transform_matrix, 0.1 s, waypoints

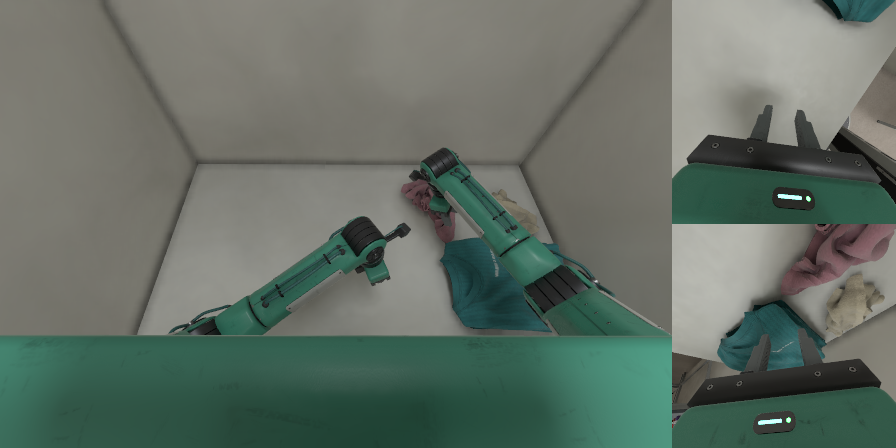R 608 -342 1005, -9 -42 -90, 85 -50 14, 41. L 427 -107 1009, 7 -24 -97, -95 -30 0, 34. Base. Head 0 57. Camera 125 -2 1717, 54 0 -84, 0 -100 0
right matrix: 0.514 0.852 -0.094 0.608 0.756 -0.502 -0.419 -0.342 -0.404 0.144 -0.903 1.005; gripper: 0.041
left matrix: 0.293 -0.953 0.074 0.427 -0.921 -0.303 -0.245 -0.107 0.256 0.004 -0.967 1.009; gripper: 0.034
base: 0.000 0.000 0.000
head: 0.002 1.001

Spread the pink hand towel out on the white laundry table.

right matrix: 0.455 0.886 -0.088 0.618 0.775 -0.443 -0.450 -0.341 -0.438 0.137 -0.888 1.006
left matrix: 0.290 -0.954 0.075 0.427 -0.921 -0.299 -0.249 -0.107 0.260 0.003 -0.966 1.009
